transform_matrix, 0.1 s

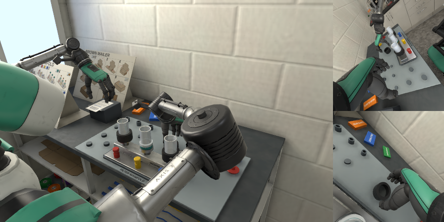R 607 11 60, 0 0 -100, 98 20 0, 70, tips 15 4 124, 22 90 126, 4 90 125, -12 90 122, -28 92 108. L 530 316 187, 1 1 -100, -20 98 0, 70, tips 15 -4 125, 21 -89 125, 4 -90 126, -13 -90 122, -27 -90 109. Base. Camera -6 -434 564, 71 54 -45, 59 -80 -2
right matrix: -0.202 0.979 0.004 0.607 0.979 0.202 -0.001 0.011 -0.002 0.004 -1.000 0.060; gripper: 0.070; thumb: 0.015 0.004 0.124; index: 0.022 0.090 0.126; middle: 0.004 0.090 0.125; ring: -0.012 0.090 0.122; little: -0.028 0.092 0.108
left matrix: -0.980 -0.199 0.010 0.530 -0.199 0.980 0.006 0.316 -0.011 0.004 -1.000 0.187; gripper: 0.070; thumb: 0.015 -0.004 0.125; index: 0.021 -0.089 0.125; middle: 0.004 -0.090 0.126; ring: -0.013 -0.090 0.122; little: -0.027 -0.090 0.109
base: 0.000 0.000 0.000

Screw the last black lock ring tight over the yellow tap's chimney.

right matrix: -0.198 0.980 0.004 0.607 0.980 0.198 0.002 0.011 0.001 0.004 -1.000 0.048; gripper: 0.071; index: 0.022 0.089 0.126
left thumb: 0.016 -0.005 0.125; index: 0.021 -0.090 0.125; little: -0.027 -0.091 0.109
